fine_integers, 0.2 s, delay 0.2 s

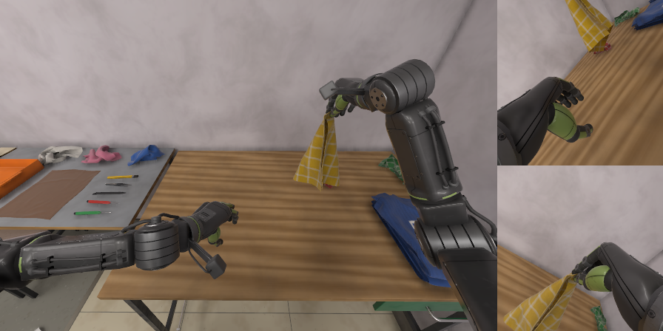R 633 -231 1209, 51 -2 -86, 86 -3 51, 0, tips 14 46 124, 23 55 127, 4 44 123, -12 47 121, -28 49 109. L 434 60 958, 27 -15 -95, -82 48 -31, 49, tips 15 -15 124, 21 -79 125, 4 -79 125, -13 -80 122, -28 -82 109. Base. Head 0 36. Camera 126 0 1407, 80 0 -60, 0 -100 0
63293,-23125,120923,19482,18886,5155,0,1358,4621,12410,2259,5508,12694,368,4405,12312,-1210,4694,12132,-2804,4876,10919,43355,6041,95752,-14745,25574,-3967,4901,1474,-1497,12428,2115,-7886,12522,396,-7909,12484,-1258,-7965,12180,-2758,-8189,10935,0,0,0,5,6298

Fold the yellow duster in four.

60741,-17569,121441,18788,19711,5357,0,2116,8556,9995,1857,2742,11351,544,3766,11928,-1212,4705,12138,-2791,4951,10917,43265,7129,96043,-14114,24430,-6150,4925,1488,-1459,12428,2111,-7913,12523,400,-7923,12480,-1254,-7994,12182,-2752,-8213,10931,0,1,-1,-13,6308
